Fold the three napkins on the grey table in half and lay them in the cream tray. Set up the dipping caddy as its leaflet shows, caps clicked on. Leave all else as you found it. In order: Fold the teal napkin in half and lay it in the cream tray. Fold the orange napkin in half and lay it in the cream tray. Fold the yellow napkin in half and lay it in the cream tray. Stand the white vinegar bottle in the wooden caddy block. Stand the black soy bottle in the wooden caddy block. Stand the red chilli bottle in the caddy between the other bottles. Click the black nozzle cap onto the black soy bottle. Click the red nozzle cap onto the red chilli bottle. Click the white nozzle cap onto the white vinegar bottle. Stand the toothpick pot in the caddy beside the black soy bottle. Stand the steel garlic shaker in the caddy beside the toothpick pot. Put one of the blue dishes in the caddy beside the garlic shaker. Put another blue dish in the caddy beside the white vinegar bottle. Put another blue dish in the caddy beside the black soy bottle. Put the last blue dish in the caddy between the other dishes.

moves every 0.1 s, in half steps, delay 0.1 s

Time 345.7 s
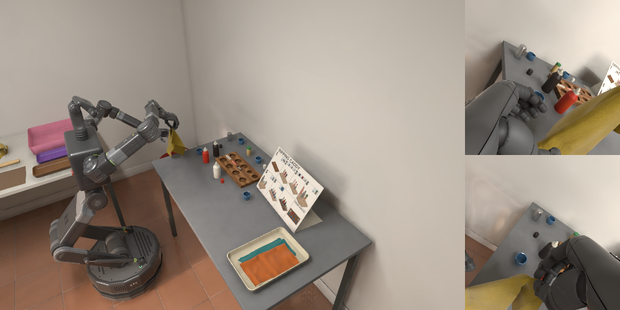C536 R393750678498600509586497551000t516545621i521559624m504558624r487556621l472558609e385701581 L377791703554529421417500444053t515487624i521419625m503419625r487419622l472416610e265738724

R502452491e489478498 L497492503492500493500t500503500i500497500m501497500r500497500l500497500
R504454491 L497494503495500495500
R504458491 Lm500499500
R504466489
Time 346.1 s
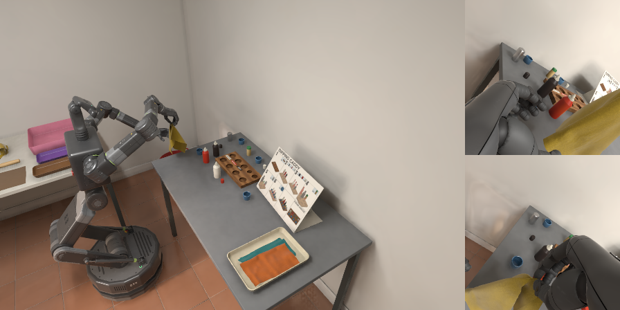C536 R393742677498600509586497551000t516545621i521559624m504558624r487556621l472558609e384697580 L376789704555521419417500444059t515490624i521416625m504416625r487416622l472413610e265739723

R504472489
R502476491
R501482494
R501488494
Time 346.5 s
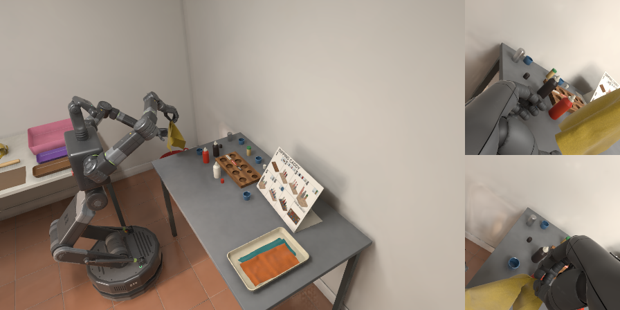C536 R394736676498600509586497551000t516545621i521559624m504558624r487556621l472558609e383696578 L376789705555521419418500443060t515491624i521416625m504416625r487415622l472413610e265739723

hold
hold
hold
hold
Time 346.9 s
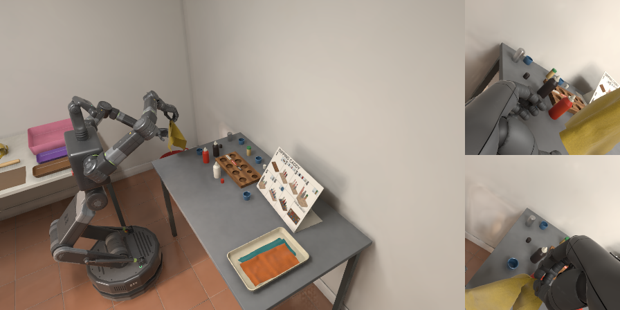C536 R394735675498600509586497552000t516545621i521559624m504558624r487556621l472558609e383695578 L376789705555521419418500443060t515491624i521416625m504416625r487415622l472413610e265739724

hold
L499496496
L501496496
hold
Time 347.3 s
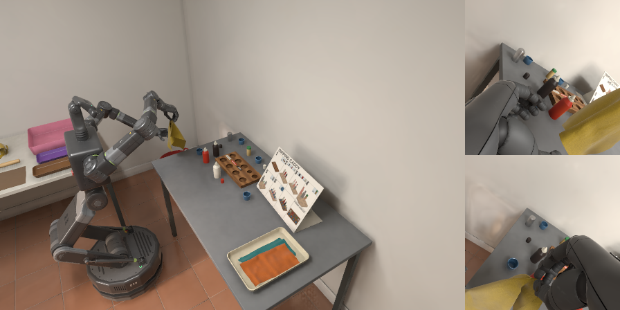C536 R394735675498600509586497551000t516545621i521559624m504558624r487556621l472558609e383695578 L376789705555521419418500443060t515491624i521416625m504416625r487415622l472413610e265739723

hold
hold
hold
hold
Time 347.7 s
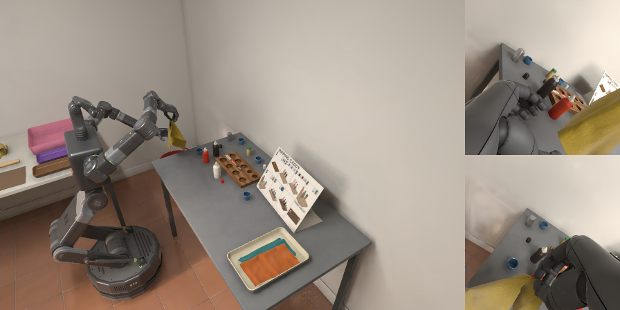C536 R394735675498600509586497551000t516545621i521559624m504558624r487556621l472558609e383695578 L377789704555521419418500443060t515491624i521416625m504416625r487415622l472413610e265739724

hold
hold
hold
hold
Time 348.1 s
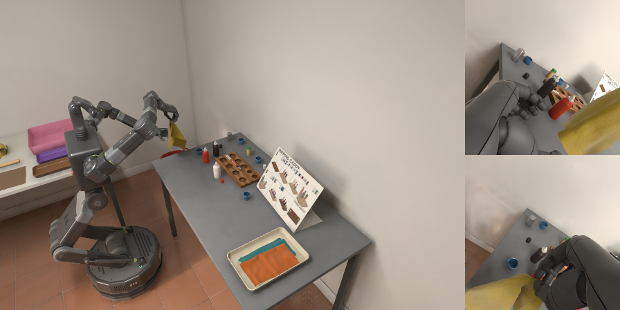C536 R394735675498600509586497551000t516545621i521559624m504558624r487556621l472558609e383695578 L377789704555521419418500443060t515491624i521416625m504416625r487415622l472413610e265739723

hold
hold
hold
hold
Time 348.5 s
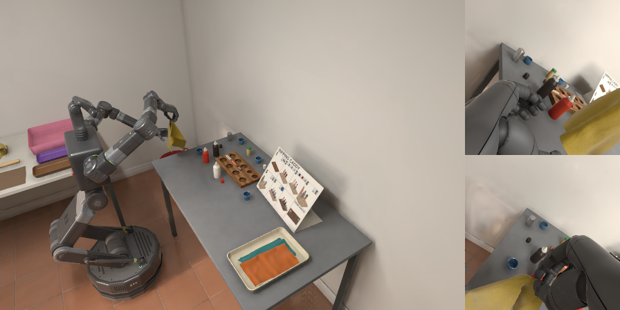C536 R394735675498600509586497551000t516545621i521559624m504558624r487556621l472558609e383695578 L377789704555521419418500443060t515491624i521416625m504416625r487415622l472413610e265739723

hold
hold
hold
hold
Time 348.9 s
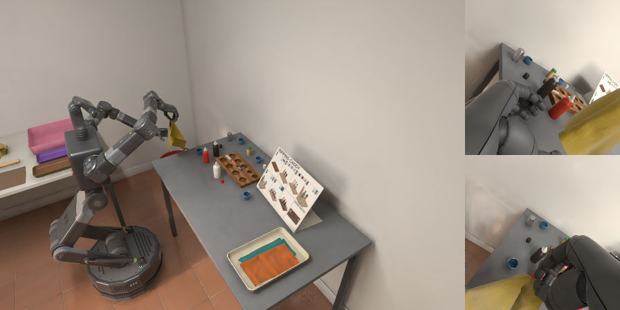C536 R394735675498600509586497551000t516545621i521559624m504558624r487556621l472558609e383695578 L377789704555521419418500443060t515491624i521416625m504416625r487415622l472413610e265739723

hold
hold
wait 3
R501496496500496498500 L498496498
R501496496500494498500 L496496499498500502500
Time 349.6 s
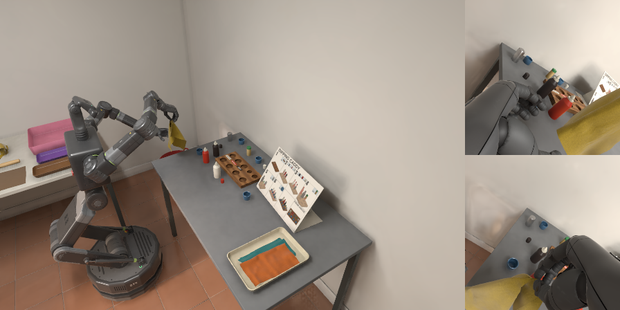C536 R394735675498600509586497552000t516545621i521559624m504558624r487556621l472558609e383695578 L377789704555521419418500443060t515491624i521416625m504416625r487415622l472413610e265739723

R503496497500490500500 L492494502497502503500
R505496497500486500500 L490492502497502505500
R510496498500478500500 L489488505495502505500e485494499
R510496498500474500500 L488486503493502508500e484498500
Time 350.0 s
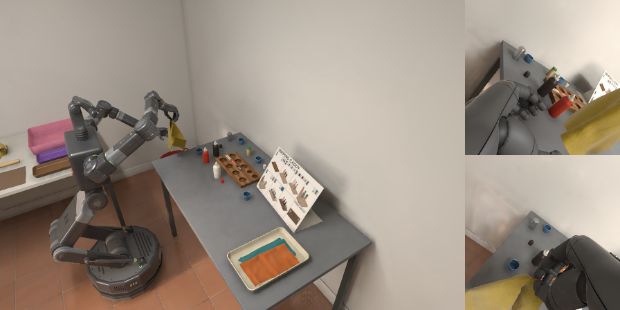C536 R395735675498600509581497558000t516545621i521559624m504558624r487556621l472558609e384696577 L375788705554521419417497444060t515491624i521416625m504416625r487415622l472413610e264738724

R512496499502470500500 L490486502493502508500
R512496499502468502500 L493486497494502510500
R514494499500466502500 L497486495494504510500
R514494499500468500500e511516494 L498486490494504510500t500501500i500499500m500499500r500499500l500499500e498490498
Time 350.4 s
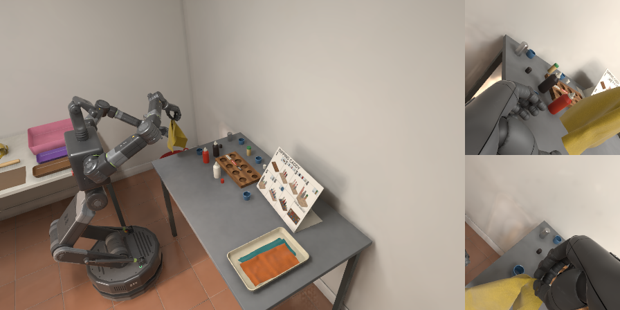C536 R398734676496600509568496573000t516545621i521559624m504558624r487556621l472558609e388700575 L374786706552520417417490445060t515491624i521416625m504416625r487415622l472413610e262736723

R512494499500468500500 L500486484493504508500e500494500
R510494500502468500500 L502484481493502508500e502486500
R512494499502466500500 L507484476492502508500e510482500
R514494499502466500500 L512484473492502510500e512480499
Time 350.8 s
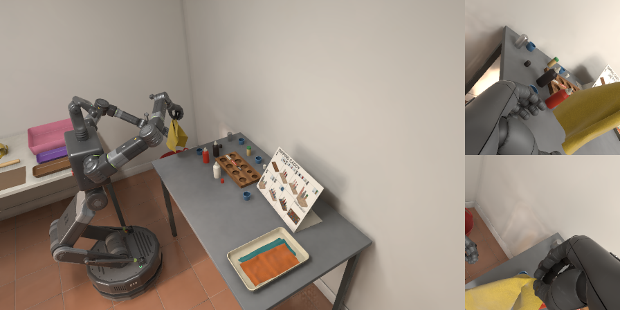C536 R400734676494600507550496586000t516545621i521559624m504558624r487556621l472558609e390703574 L374784703550519415417483448061t515491624i521415625m504415625r487415622l472412610e262734723

R514496499500468500500 L515488466494504510500
R512496499500468500500 L519486463493504508500
R510494500500468500500 L518486461493504508500
R510494500500470500500 L520486461493502508500
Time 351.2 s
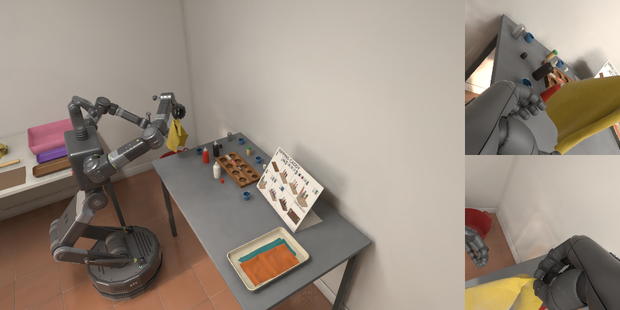C536 R403733676493600506530496595000t516545621i521559624m504558624r487556621l472558609e391707575 L377781697547517413417475450061t515491624i521415625m504415625r487415622l472412610e265731723

R510494498500474500500 L518486461495502507500
R507496496500480500500 L515490468495502505500
R503496497500486500500 L511492475497502505500
R502498498500492500500 L509494484
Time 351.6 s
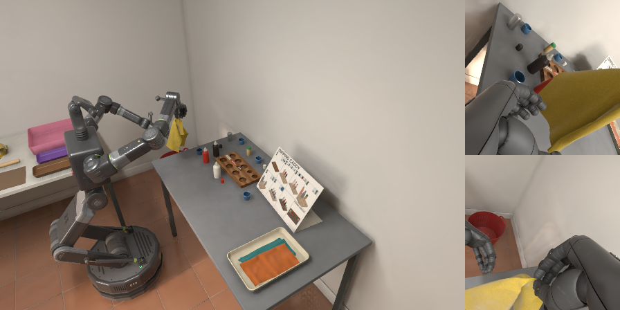C536 R405733676492600505514497599000t516545621i521559624m504558624r487556621l472558609e391710578 L380780691545516412417470452061t515491624i521415625m504415625r487415622l472412610e269729723

R500496498 L504496491
hold
hold
hold
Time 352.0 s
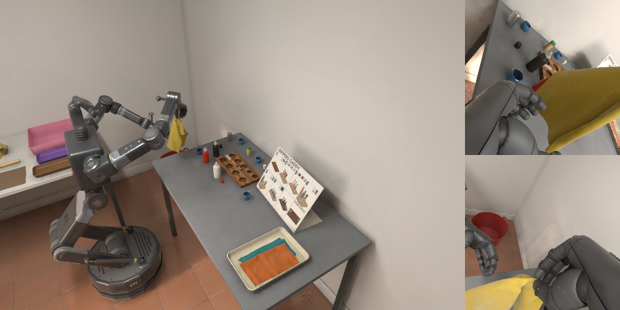C536 R405732677492600504512497599000t517545621i521559624m504558624r487556621l472558609e391711579 L381779690544516412418469453061t515491624i521415625m504415625r487415622l472412610e270728723

hold
hold
hold
hold
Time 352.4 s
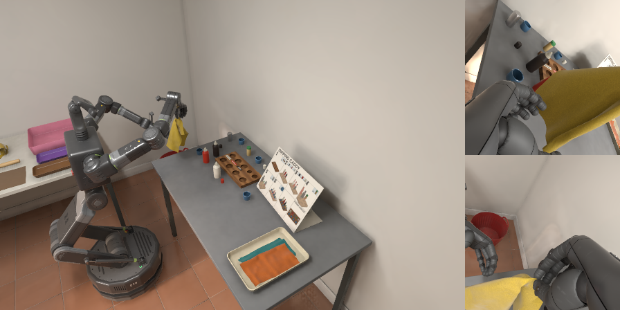C536 R405732677492600504512497599000t517545621i521559624m504558624r487556621l472558609e391711579 L381779690545516412418469453061t515491624i521415625m504415625r487415622l472412610e270728723

hold
hold
hold
hold
hold
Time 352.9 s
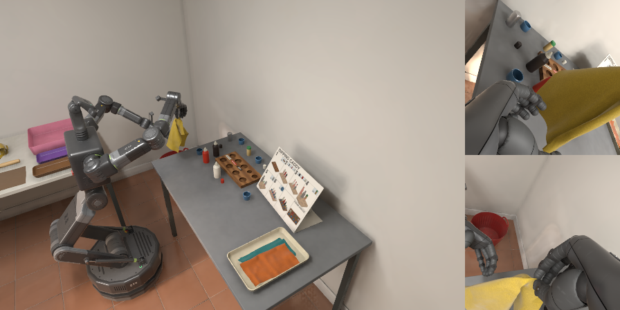C536 R405732677492600504512497599000t517545621i521559624m504558624r487556621l472558609e391711579 L381779690545516412418469453061t515491624i521415625m504415625r487415622l472412610e270728723

hold
hold
hold
hold
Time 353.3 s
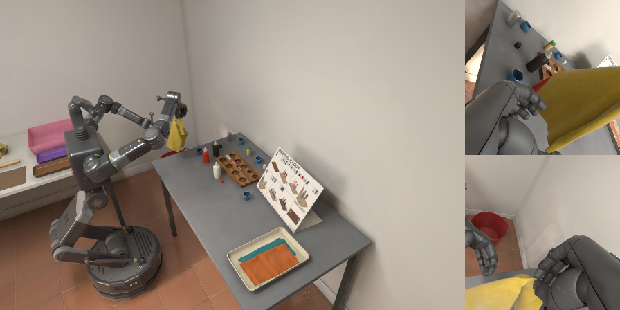C536 R405732677492600504512497599000t517545621i521559624m504558624r487556621l472558609e391711579 L381779690545516412418469453061t515491624i521415625m504415625r487415622l472412610e270728723

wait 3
L502498491
L505498487
L509500476
L512504471
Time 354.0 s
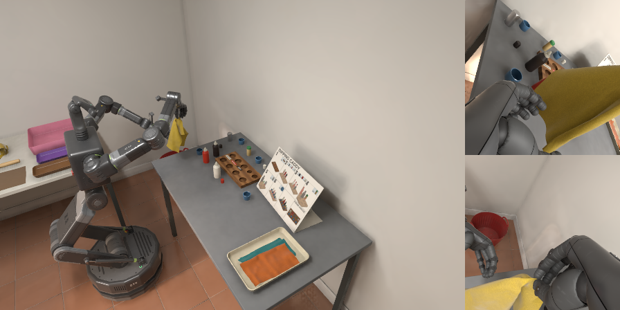C536 R405732677492600504512497599000t517545621i521559624m504558624r487556621l472558609e391711579 L382779688544516412417469453061t515491624i521415625m504415625r487415622l472412610e271728723

L515504466
L517504466
L517502464
L515504466
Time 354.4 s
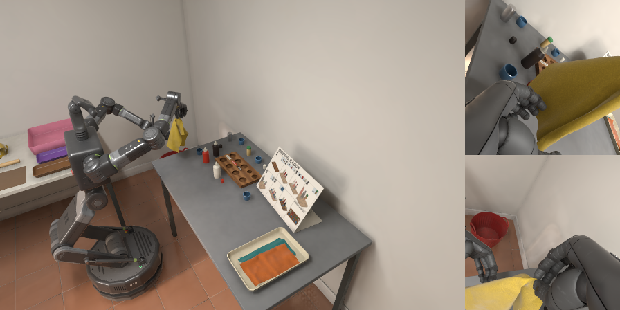C536 R405732677492600504512497599000t517545621i521559624m504558624r487556621l472558609e391711579 L385781681544516412417469453061t515491624i521415625m504415625r487415622l472412610e274732723

L512502473
L508502480t500497500i500503500m500503500r500503500l501501500
L506500490t500495500i500502500m500501500r500506500l501506500
L505498497t500498500i500502500m500502500r500502500l500500499
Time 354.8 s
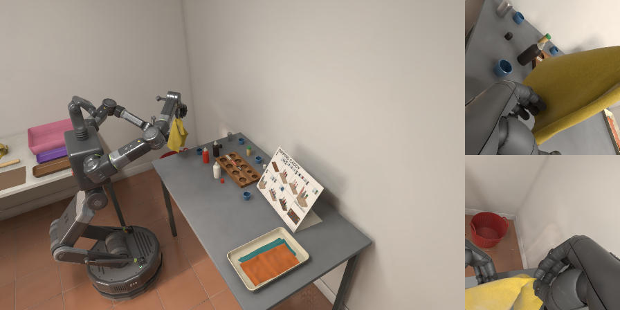C536 R405732677492600504512497599000t517545621i521559624m504558624r487556621l472558609e391711579 L387782678544516412417469453059t515490624i521417625m504416625r487416622l473413610e276734723

L506500501t500499500r500504500l500504499
L506500501t500495500i500504500m500502500r500504500l500504500
L506500501t500499500i500502500m500502500r500502500l500502500
L504500501t500496500i500505500m500505500r500505500l500505500
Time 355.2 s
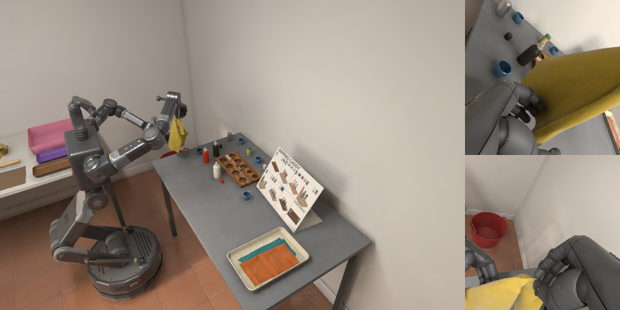C536 R405732677492600504512497599000t517545621i521559624m504558624r487556621l472558609e391711579 L388782678544516412417469453052t515486625i521419625m504418625r487421622l473419609e277734723

L504500501t500496500i500505500m500505500
L504500501i500505500m500507500r500505500l500505500
L506500501t500496500i500505500r500505500l500505500
L506500501t500496500i500505500m500505500r500505500l500505500
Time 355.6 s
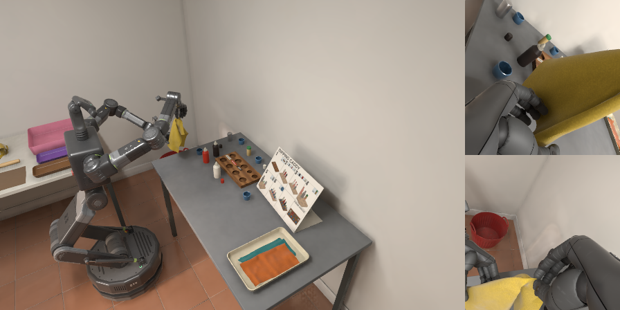C536 R405732677492600504512497599000t517545621i521559624m504558624r487556621l472558609e391711579 L389782679544516412417469453041t515482625i521425625m504425625r487427622l473425609e279734722

L506500501t500496500i500505500m500505500r500505500l500505500
L506500501t500493500i500505500m500505500r500505500l500505500
L504500501t500495500i500505500m500505500r500505500l500505500
L504500501t500494500i500505500m500505500r500505500l500505500
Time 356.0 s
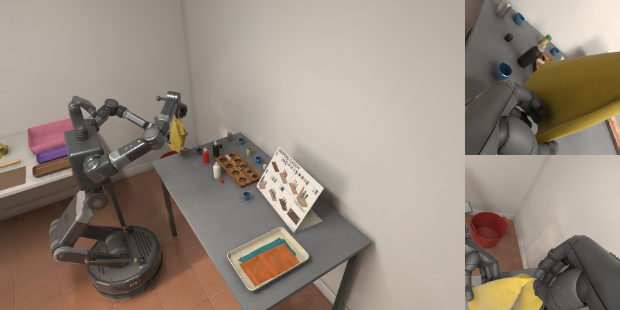C536 R405732677492600504512497599000t517545621i521559624m504558624r487556621l472558609e391711579 L391783679544516412417469453030t515476625i521431625m504431625r487433622l473430609e280734722

L505500503t500495500i500505500m500505500r500505500l500505500
L506500501t500495500i500505500m500505500r500506500l500505500
L506500501t500495500i500505500m500505500l500505500
L506500501t500495500i500505500m500505500r500505500l500505500
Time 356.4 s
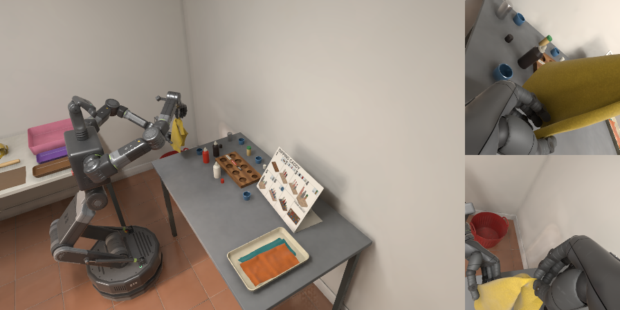C536 R405732677492600504512497599000t517545621i521559624m504558624r487556621l472558609e391711579 L392783680544516412417469453018t515470625i521437626m504437625r487439622l472437609e281734722

L504500501t500495500i500506500m500505500l500504500
L504500501t500495500m500505500
Lt500496499i500503499m500501499r500504500l500505500
Lt500489497i500506498m500503499r500505500l500505500
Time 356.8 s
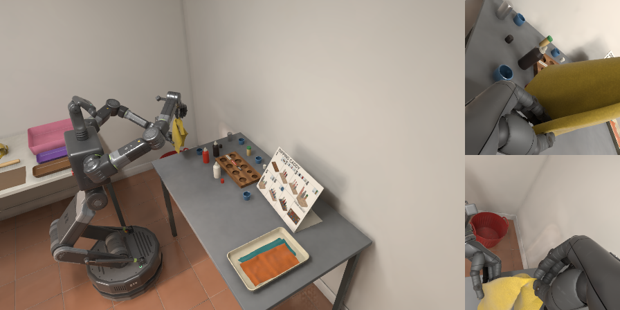C536 R405732677492600504512497599000t517545621i521559624m504558624r487556621l472558609e391711579 L393784681544516412417469453006t516464625i521443626m504443625r487443622l472441609e282734722

Lt501484494i499509497m500504498r500505500l500505500
Lt501485494m500505498
hold
Li500508497m500503499
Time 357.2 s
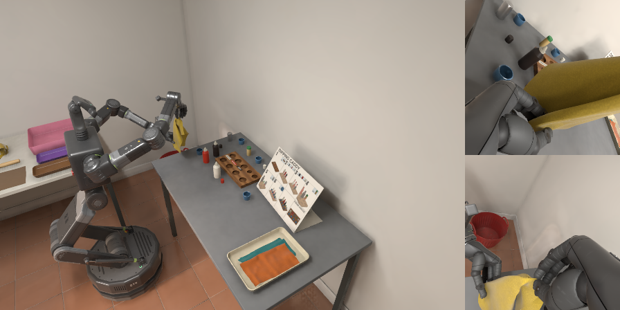C536 R405732677492600504512497599000t516545621i521559624m504558624r487556621l472558609e391711579 L393784681544516412417469453000t515459623i520445625m504445624r487449622l472447609e282734722

hold
Lr500501500
Lm500503499
hold
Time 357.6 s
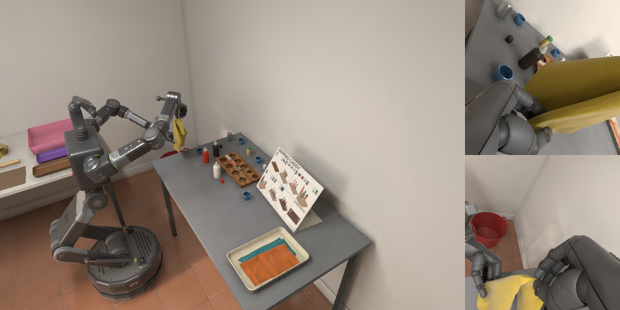C536 R405732677492600504512497599000t516545621i521559624m504558624r487556621l472558609e391711579 L393784681544516412417469453000t515458623i521445625m504445624r487449622l472447609e282734722

Ll500501500
Li499509497
hold
hold
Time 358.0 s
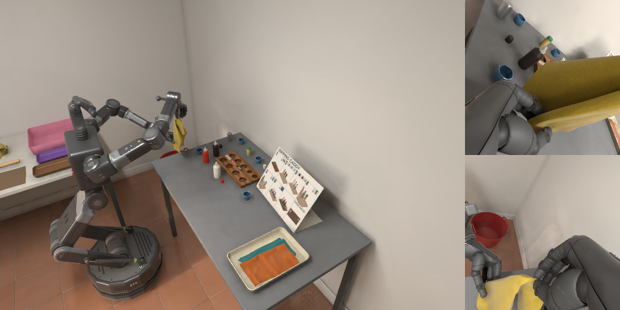C536 R405732677492600504512497599000t516545621i521559624m504558624r487556621l472558609e391711579 L393784681544516412417469453000t515458622i521445625m504445624r487450622l472448609e282734722

Lm500503499
hold
Lt502488496
hold
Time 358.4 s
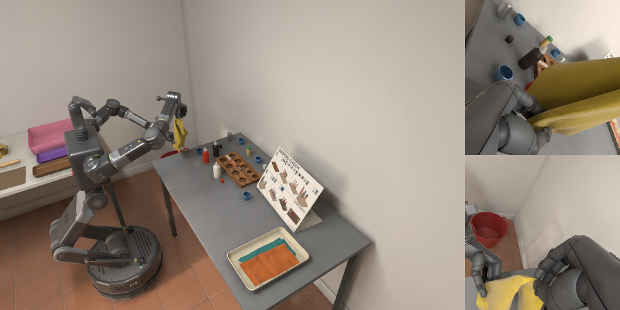C536 R405732677492600504512497599000t516545621i521559624m504558624r487556621l472558609e391711579 L393784681544516412417469453000t515458622i521445626m504446624r487450622l472448609e282734722

Li499510496m500503499
Lr500501500
Lt502488495
Lm500504498
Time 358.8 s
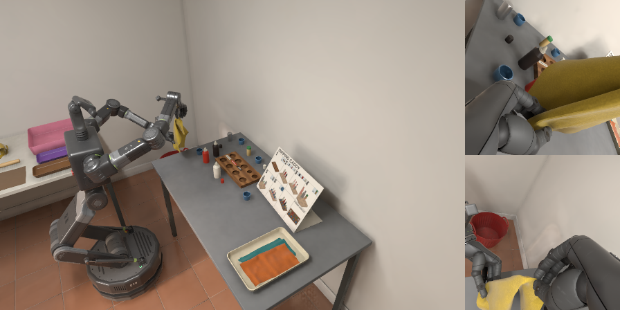C536 R405732677492600504512497599000t516545621i521559624m504558624r487556621l472558609e391711579 L393784681544516412417469453000t515457623i521444626m504446625r487450622l472448609e282734722

Ll500501500
hold
hold
hold
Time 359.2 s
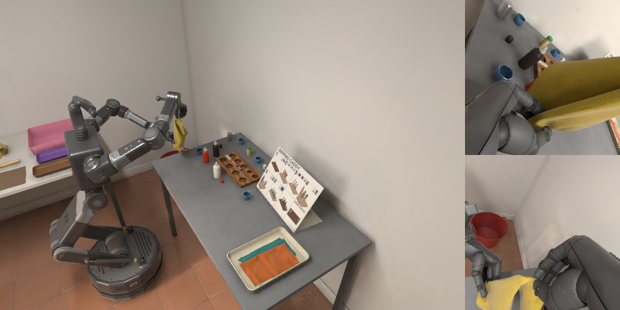C536 R405732677492600504512497599000t516545621i521559624m504558624r487556621l472558609e391711579 L393784681544516412417469453000t515457623i521444626m503446624r487451622l472449609e282734722

hold
hold
hold
R501498494 L499496496502498500500
R500500492500502500500 L499496496504498499500
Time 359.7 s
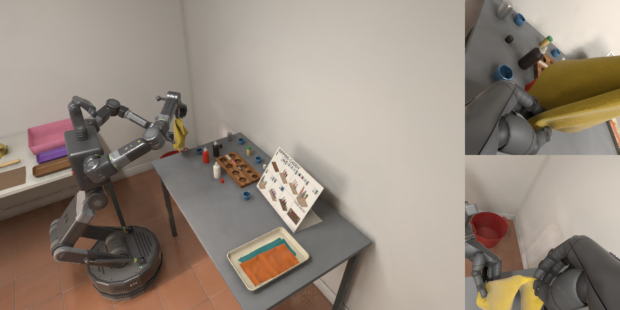C536 R405732677492600504512497599000t516545621i521559624m504558624r487556621l472558609e391711579 L393784681544516412418469453000t515457623i521444626m503446624r487451622l472449609e282734722

R503502485500504500500 L498494498510498498500
R504504481500508500500 L496494499516498499500
R508508472502510500500 L494492499522496497500
R509510467502512500500 L493490497526494498500
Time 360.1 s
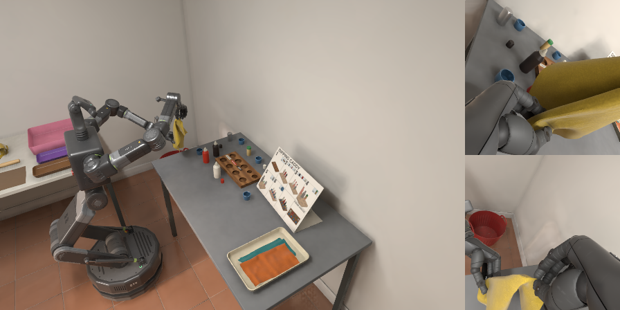C536 R406734674492600505517496599000t516545621i521559624m504558624r487556621l472558609e393711575 L392783681546524415418475448000t515457623i521444626m503446624r487451622l472449609e280735722

R512516461500516500500 L493490497528494498500
R513518458500518502500 L493488495533496499500
R512522454500520502500e517502445 L493488497533496501500
R514522452500520502500e514500444 L495484497533496503500
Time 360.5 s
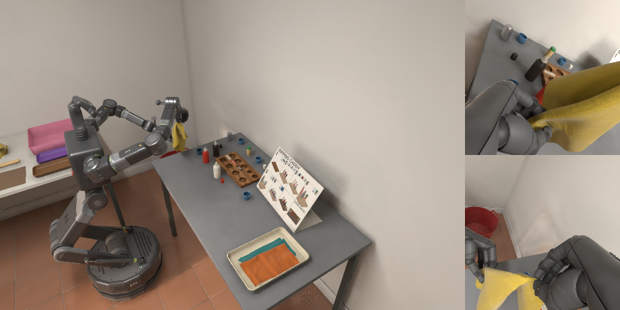C536 R408737667492599506526496596000t516545621i521559624m504558624r487556621l472558609e396712568 L391783682549538422420485442000t515457623i521444626m503446624r487451622l472449609e277735723

R512524452500522500500 L495486495534498505500
R512524454500522500500 L495484495534500505500
R511526457502520500500 L497484495532500507500
R513530456500520502500 L497484495532500507500
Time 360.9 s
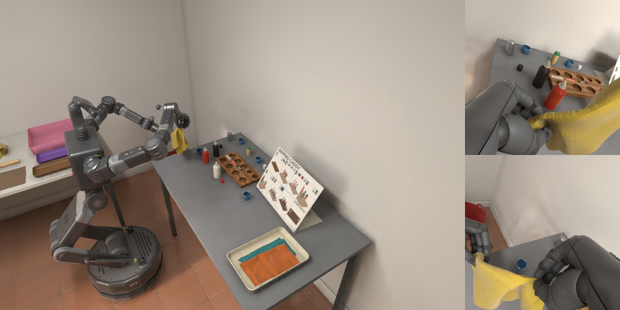C536 R411742659493599508540496592000t516545621i521559624m504558624r487556621l472558609e398712557 L391781682549555433421497439000t515457623i521444626m503446624r487451622l472449609e277729722

R511532459500520502500 L499484494533502509500
R511532459500522500500 L500482492533504511500
R510532461502522500500 L501480494531506512500
R510534461502522500500e502504463 L500480492532506514500e528444479
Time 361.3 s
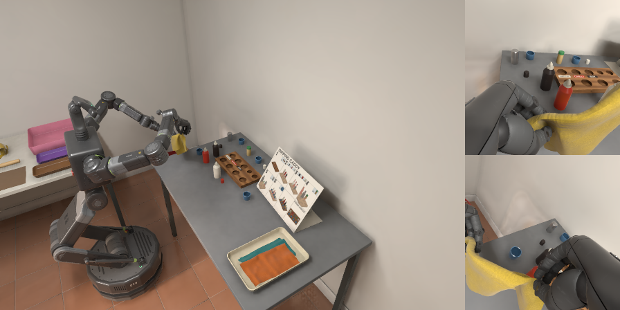C536 R413748651494599509552495585000t516545621i521559624m504558624r487556621l472558609e400714549 L390778682544572446420505441000t515457623i521444626m503446624r487451622l472449609e280720721

R508536461500520500500e501504467 L502482491532506514500e528452479
R506536464500520500500l500499500e501506469 L502482491532508515500e528458479
R506538464500520502500e502510471 L505478493532510515500e528456477
R507542466500522502500 L505478493531510518500e529458475
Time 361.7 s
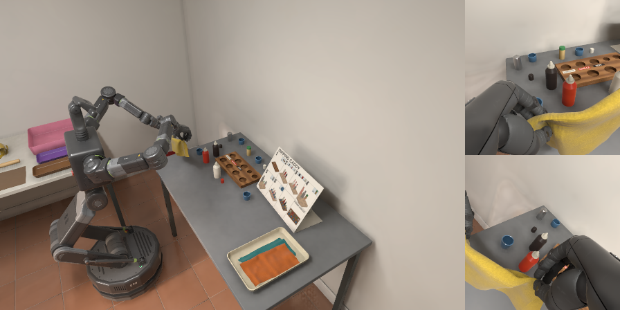C536 R415756645495599511564495577000t516545621i521559624m504558624r487556621l472558609e400715542 L390776681535585461416509446000t515457623i521444626m503446624r487451622l472449609e285710717

R507540468500520500500 L506478490531510518500e530466477
R506540470500520500500 L506480490531512518500e530470477
R504534472500518500500 L506480490529512518500e529480481
R501532477500516500500 L504482491524512517500e527488484
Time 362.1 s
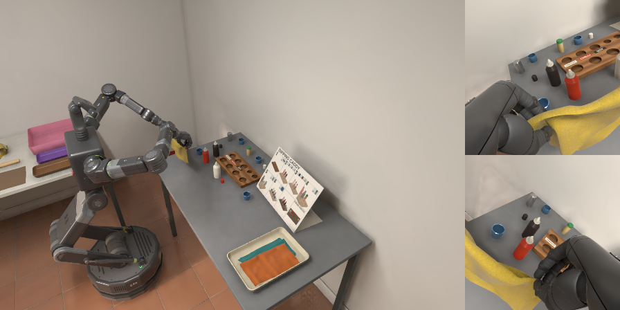C536 R416764639496599512574495567000t516545621i521559624m504559624r487556621l472557609e400717537 L391772681522595477412509454000t515457623i521444626m503446624r487451622l472449609e290703712

R500526484500512500500 L504484491520512516500e524496489
R501520487500510500500 L503488493517510513500e521498491
R500514490 L501492496512506508500e517502494
R498508492500504500500 L502494498507504505500e508506500
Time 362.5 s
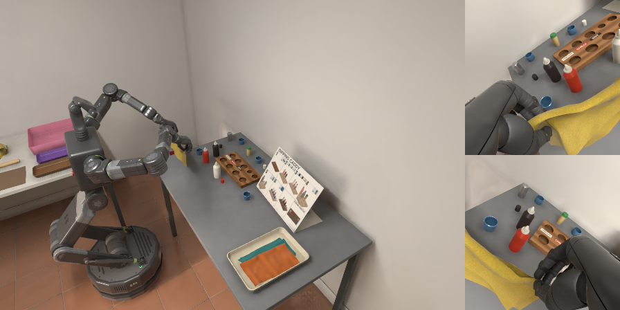C536 R417769635497599512579495561000t516545621i521559624m504559624r487556621l472557609e400719535 L392770680510599489408506462000t515457623i521444626m503446624r487451622l472449609e295701709

hold
hold
hold
hold
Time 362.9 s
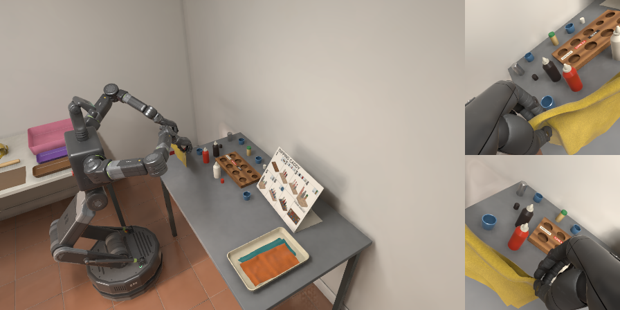C536 R417770635497599512580495560000t516545621i521559624m504559624r487556621l472557609e400720534 L392770680509599491407505463000t515457623i521444626m503446624r487451622l472449609e296702710

hold
R498498500
R498496502 L496498501
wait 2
R498498498
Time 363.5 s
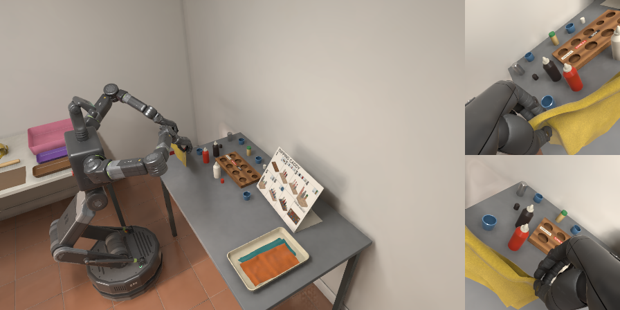C536 R417770635497599512580495560000t516545621i521559624m504559624r487556621l472557609e401720535 L392770680509599490407505463000t515457623i521444626m503446624r487451622l472449609e295702710

hold
hold
R500500498503500495500 L500500498503500495500
R500500500506500490500 L500500500506500490500
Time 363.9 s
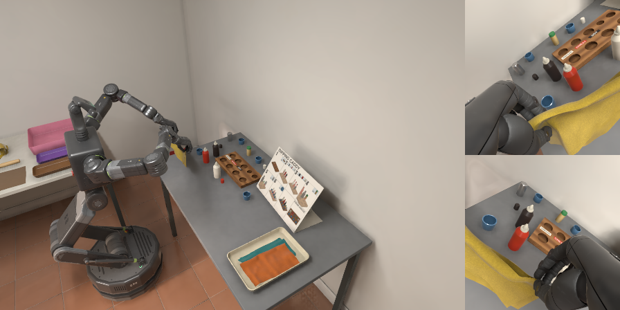C536 R417770635497599513580495560000t516545621i521559624m504559624r487556621l472557609e401720535 L392770680509599491407505463000t515457623i521444626m503446624r487451622l472449609e295702710

R500502500512500481500 L500504500512500481500
R500502500516500472500 L500504502517500474500
R502506500519500467500 L500506500520500469500
R502506502519500465500 L502504502519500465500
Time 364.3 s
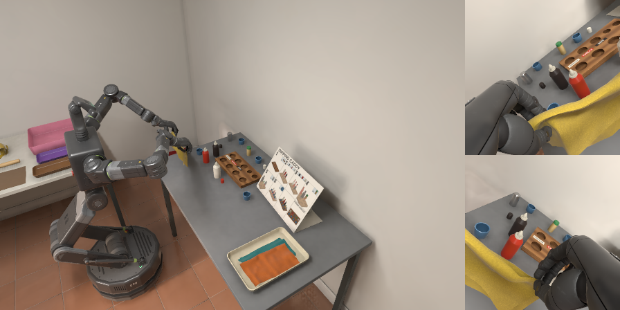C536 R418770636514597522577476559000t516545621i521559624m504559624r487556621l472557609e401723532 L393771681525597501410524464000t515457623i521444626m503446624r487451622l472449609e294705712

R503508503521500465500 L504506501519500465500e496542519
R503506503521500465500 L503508503519500465500
R502506502521500467500e502536491 L502506502519500465500
R502506502520500469500 L502506500519500467500
